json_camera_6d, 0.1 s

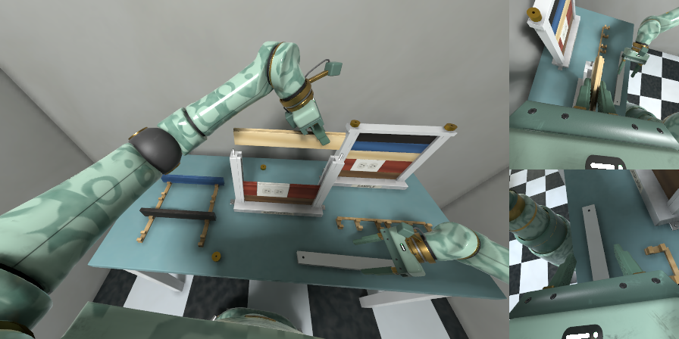R 319 257 503, -71 43 56, 9 -73 67, 70. L 178 -83 439, 64 56 53, -8 73 -68, 13. Base. Camera 624, 0 -68 -74
{"right": {"position": [0.319, 0.257, 0.503], "rotation": [-0.702, -0.527, -0.479, 0.090, -0.733, 0.675], "gripper": 0.070}, "left": {"position": [0.178, -0.083, 0.439], "rotation": [0.767, -0.394, -0.507, -0.075, 0.729, -0.680], "gripper": 0.013}, "base": [0.000, 0.000, 0.000]}

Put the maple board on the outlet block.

{"right": {"position": [0.318, 0.260, 0.506], "rotation": [-0.706, -0.525, -0.475, 0.090, -0.732, 0.675], "gripper": 0.070}, "left": {"position": [0.184, -0.077, 0.457], "rotation": [0.763, -0.397, -0.509, -0.069, 0.734, -0.675], "gripper": 0.000}, "base": [0.000, 0.000, 0.000]}
